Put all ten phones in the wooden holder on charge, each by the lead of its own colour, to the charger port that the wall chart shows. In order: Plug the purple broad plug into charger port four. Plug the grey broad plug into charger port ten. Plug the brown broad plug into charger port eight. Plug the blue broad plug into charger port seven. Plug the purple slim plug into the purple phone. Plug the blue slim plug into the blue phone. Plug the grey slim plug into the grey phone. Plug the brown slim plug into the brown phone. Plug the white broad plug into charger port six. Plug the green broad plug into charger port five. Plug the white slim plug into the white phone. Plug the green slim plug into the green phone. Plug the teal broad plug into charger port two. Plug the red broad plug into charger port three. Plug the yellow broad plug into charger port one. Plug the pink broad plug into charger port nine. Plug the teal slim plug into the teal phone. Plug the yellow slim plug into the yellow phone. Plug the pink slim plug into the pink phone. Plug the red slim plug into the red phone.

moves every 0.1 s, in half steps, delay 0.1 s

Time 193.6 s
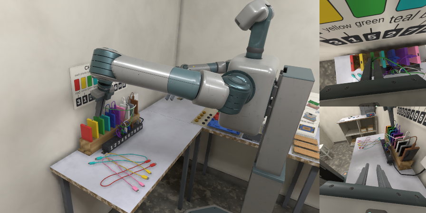C524 R524632582459557429426524562029e637583632 L425635519475596515550500587007e461542431

L502502497501500498511
hold
hold
hold
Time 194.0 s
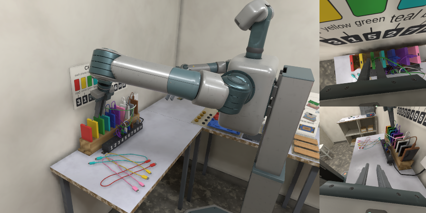C524 R524632582459557429426524562029e637582632 L425636519475596515550499587018e461542431

L502496497
L503488495
L507474492
L517454487
L531436479
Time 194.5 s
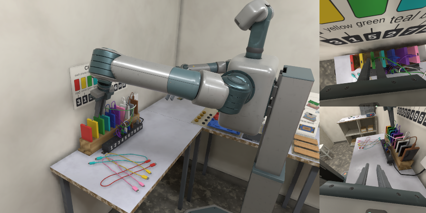C524 R524632582459557429426524562029e637582632 L425635519475596515550499587018e461541430

L556430466
L583438452
L611452436503502495500e512458426
L631468425507502488500e512470409
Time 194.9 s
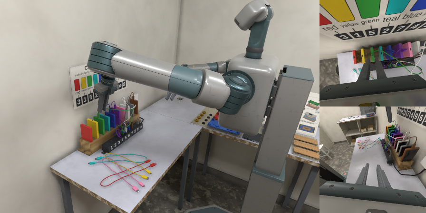C524 R525632582459557429426524562029e637582632 L434624513475596515550499587018e463533421

L644480419512502479500e513486393
L654486418516502473508e515504383
L657488417520502467500e519516376
L655490421520504467500e522526378
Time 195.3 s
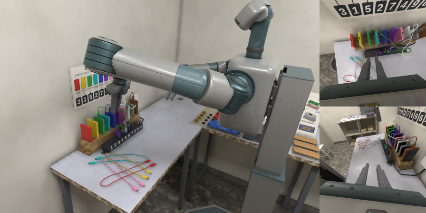C524 R525632582459557429426524562029e637582632 L453621503482596521550491586019e465530407

L637490431518504471500e522526397
L613492444514504476500
L577496462509502482500
L546498478
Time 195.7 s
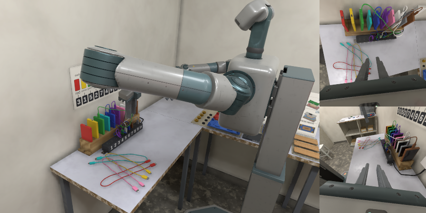C524 R525632582459557429426524562029e637582632 L477619491498595531549473583026e469535387

hold
L509498496500500496500
hold
L502498497
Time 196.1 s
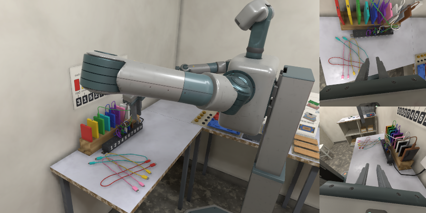C524 R524632582459557429426524562029e637582632 L481619490502595532548471583026e469535385

hold
hold
B500501500
B500508500
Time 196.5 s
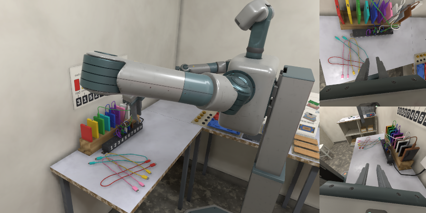C524 R524632582459557429426524562029e637582632 L481619489503595533548470583026e469535385

B499522500
B499538499
B499550499
B499557500
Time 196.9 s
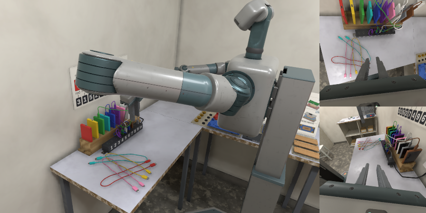C524 R521632576459556428426525562029e633582624 L478619484502595532548471583026e465536377

B498557500
B498552500
B499542500
B499527500
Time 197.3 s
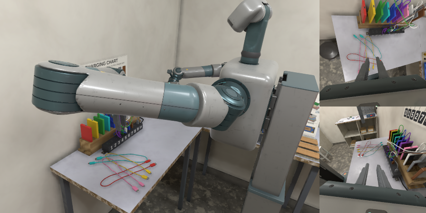C524 R509631553459557429426524562029e622582603 L465619460503594533548470583026e454536357

B500511500
hold
hold
hold
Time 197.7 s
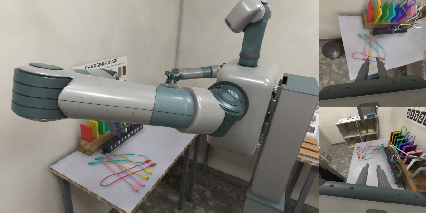C524 R506632547459557429426524562029e618582597 L462619455503594533548470583026e450535351

L500500493
hold
hold
hold
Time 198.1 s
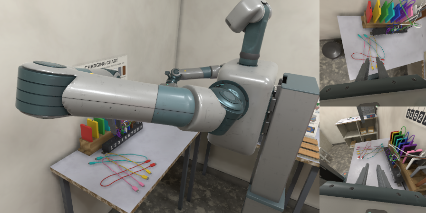C524 R506632548459557429426524562029e618582597 L462619455503595533548470583026e451536351

hold
R502496497508494507497 L491512507497492498504
R501492491518486513500 L479528515493482496500
R502488485534474525500 L458558531486466492500
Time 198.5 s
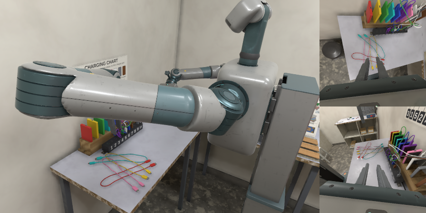C524 R506632548459557429425524562027e618582597 L462619455503595532547470583027e450536351

R501484479548462533500 L438582545481450489500
R503482476559450542500 L424602557475438487500e462526633
R501478475565442546500 L415612563472430488500e465532647
R502478473568438546500 L412618568471428490500
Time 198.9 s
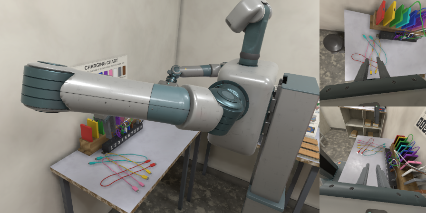C524 R506630545461566435413498550026e617581598 L453630462502597524525477594030e445539365

R502474473568434543500 L410618567471426494512
R502474473568430538500 L413618567474430496500
R501474475567428536500 L419616561477436500500
R501474475566426530500e437478504 L435608550485452502500
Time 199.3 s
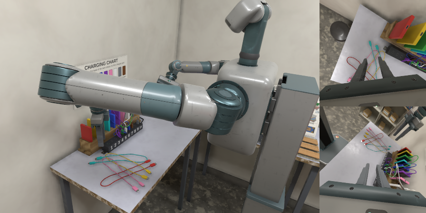C524 R506627541464578449407464510026e612578599 L439649472502600508486493599042e441546389

R502474473565424528500e431474503 L453594535489466503500
R502474473563420524500 L473568518
R504474474563420519500 L486544508
R503474476556426515500 L495522501
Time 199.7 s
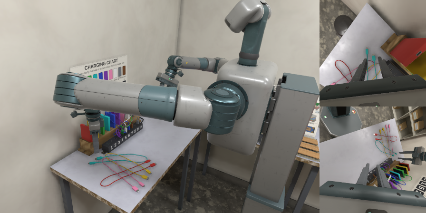C524 R506623538468588465421455458026e603574599 L431665479501600500464501593042e442557405

R502478480548436510500
R502484485534454506500
R501490491521470503500
R501494494
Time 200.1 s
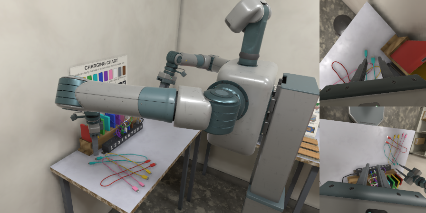C524 R506620535472594479447467422026e592571598 L430668480500600500463500593042e442559406

R502496497
hold
L501498498
hold
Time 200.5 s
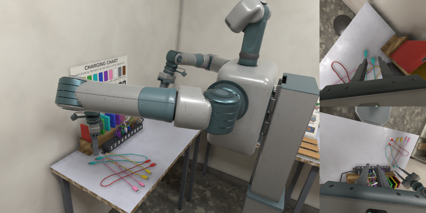C524 R506619534472594482452470417026e590570598 L430668480500600500463500593042e442559406

hold
hold
hold
R500498496
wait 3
R498500492 L501502498498502508479
R496502484497498501500 L501508498495504516500
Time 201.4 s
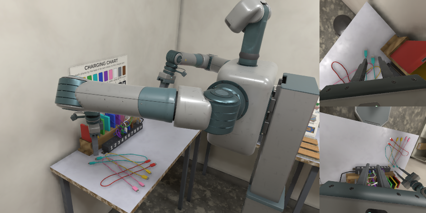C524 R506619534472594482452470417026e590570598 L430668480500600500463500593042e442559406

R491508469495498501500 L502520497492506525500
R485512456493498500500 L502532497490508529500
R481516446490498501500 L502542497491508527500
R477518442490498501500 L501546498493506519500e507542527
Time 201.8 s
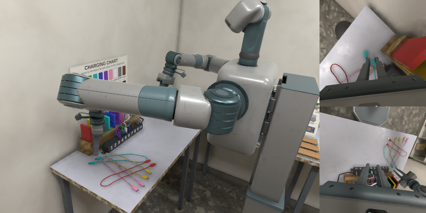C524 R505620530472594479453468418026e588572598 L430671480489599496466500594021e443558410

R476518439488498500500 L501538498e504542516
R477518437487498502500 L501528498
R478516435489498503500 L501516498
R478518435489498503500e460522485 L501506498500500500479
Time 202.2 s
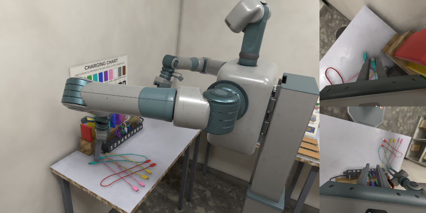C524 R501623521473592474454463419026e581575596 L430678480481598493468500595021e443563414

R478518435489496503500
R477518437487496502500
R477518437487498502500 L501486498
R477518437487498502500 L504472498502498501500
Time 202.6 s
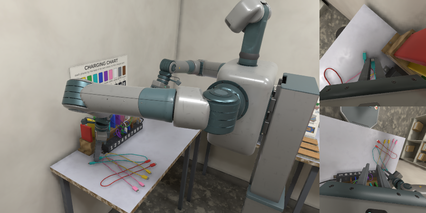C524 R497626511472590467456458421026e575579593 L430679480481598493468500595015e443564414

R477518437487498502500 L510450499507494497500
R477518437487498502500 L520436498514488492500
R477516437489498503500 L540430499528474480500
R477516437489498503500 L561434499540460468500
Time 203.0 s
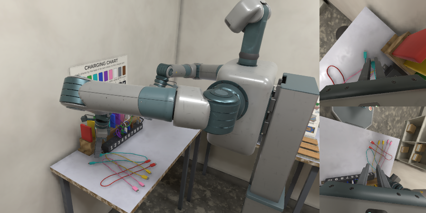C524 R494630502472588461457452424026e569584590 L431673480482598496465498594015e443560411

R477518437490498501500 L577440500552448457500
R476516439490498501500 L588444501555442447500
R480516444490498501500 L592446502557440441500e501538347
R482514452490498501500 L596442504555440432500e510546352
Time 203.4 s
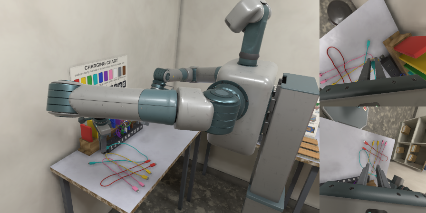C524 R489633491472585455458447426026e561590585 L443662480503598521438485577015e441561385

R487510467 L596440504551442428500
R489508479 L596438504548444424500
R486512489 L593440505543450421500
R478518494499500502500 L588444504540454422500
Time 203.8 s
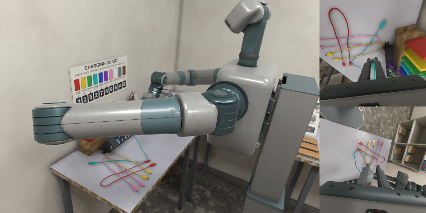C524 R487635486472583452459444428026e559593583 L456655481524585548416493554015e443566369

R467526497 L575458510531464432500
R461530500 L560476517524474449500
R464526502 L543492521515484467500
R473522502 L528502519
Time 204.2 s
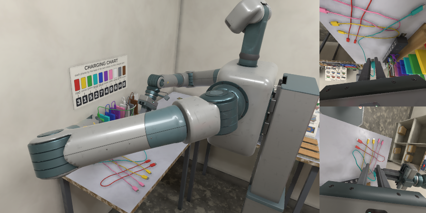C524 R482638485472583451459444428026e557595581 L468647482539562568408519536015e447578356

R485512502 L518504513
hold
R498500499
hold
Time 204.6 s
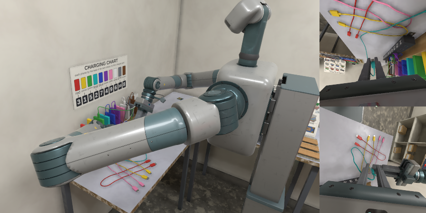C524 R478641485472583451459444428026e555597579 L472648484541556572409524533015e448582356

hold
R503498499
hold
hold
hold
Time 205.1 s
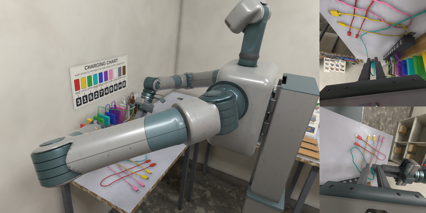C524 R478641485472583451459444428026e555597579 L472648484541556572409524533015e448582356

hold
R503498502
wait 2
R503498502
hold
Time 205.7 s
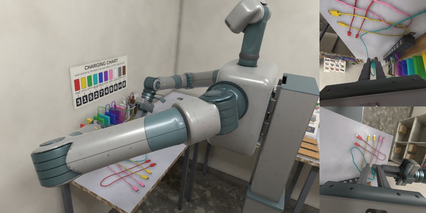C524 R478641486472583452459444428026e555597579 L472648485541556572409524533015e448582356

hold
hold
R503498499500500500508
hold
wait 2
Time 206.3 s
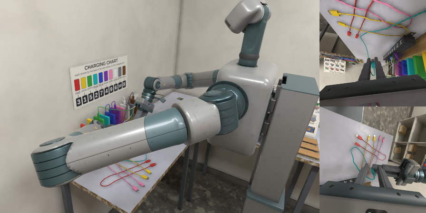C524 R478641486472583451459444428034e556597579 L472648485541556572409524533015e448582356

hold
R502500501
R499500502
R492504502
R482508503
R474512505
R469514505
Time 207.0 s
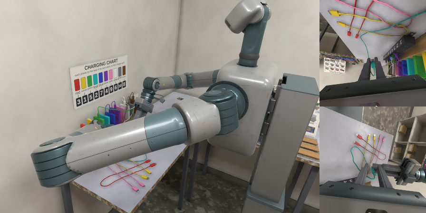C524 R477642486472583452459444428034e555597579 L472648485541556572409524533015e448582356

R472512504
R476510504
hold
R493502503
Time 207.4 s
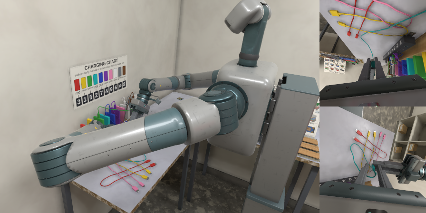C524 R472644487472583451459444428034e553598577 L472648484541556572409524533015e448582356

hold
hold
R503498499500500500466
hold
R503498499
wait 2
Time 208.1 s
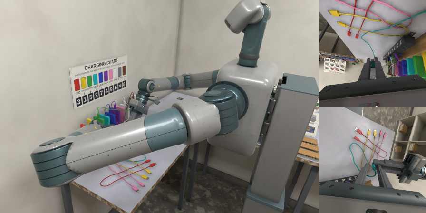C524 R471645487472583451459444428034e552598577 L472648484541556572409524533015e448582356

hold
hold
hold
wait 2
L502496501502500501515
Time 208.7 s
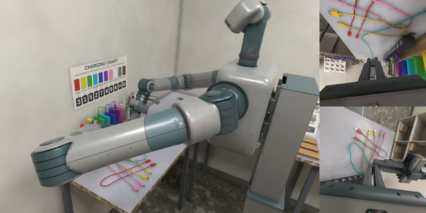C524 R471645487472583452459444428007e552598577 L472648484541557571409524533015e448582356

hold
hold
L503500499500500500500
L500496493
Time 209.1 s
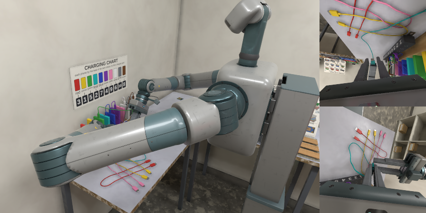C524 R471645487472583451459444428007e552598577 L472648485541556572409524533030e448582356

L492490479498500499500
R498500503503500502500 L489484461493494496500
R492502509508502502500e489488496 L488484446483486490500
R476510521523504504500e469474489 L497488442470474480500
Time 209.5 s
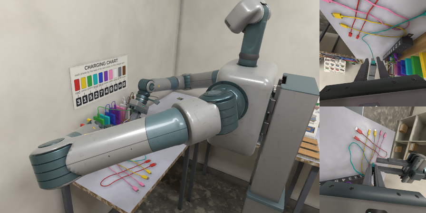C524 R471645487472583452459444428007e552598577 L470647481541557571409526531030e449581353

R455518540543508507500 L511498451456462471500
R435526557562512509500 L523508462448452466500e480406525
R422526572573516514500 L527514470443446466500e476402544
R417524576578518514500e435466461 L529514475443444466500e476398560
